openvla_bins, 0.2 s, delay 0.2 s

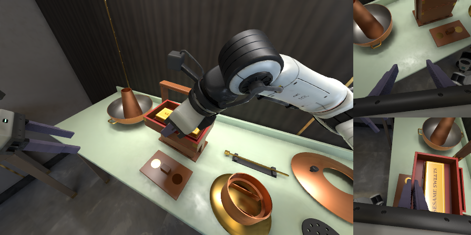R -28 41 356, -47 43 78, 56 -54 63, 6. L -366 84 409, 41 37 83, 70 46 -55, 80. Base. Head -6 40. Camera 525, 0 -76 -64

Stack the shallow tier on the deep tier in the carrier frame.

120 134 147 128 128 129 0 128 128 128 128 128 128 160 128 128 128 128 128
